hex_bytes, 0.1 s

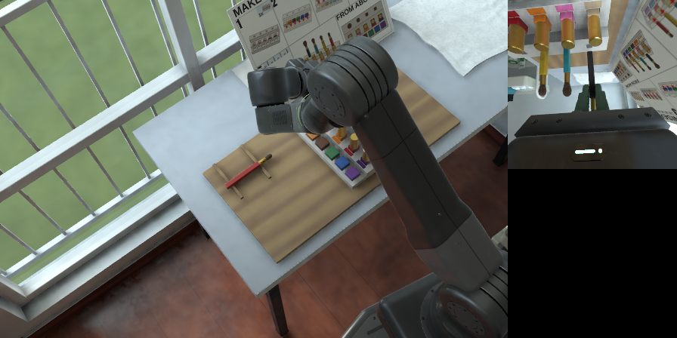R 74 1086 810, 63 60 49, -61 0 79, 11. Base. Camera 1251, -9 88 47, 99 10 0

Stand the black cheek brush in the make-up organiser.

81A7FC814800800800FFF800800800
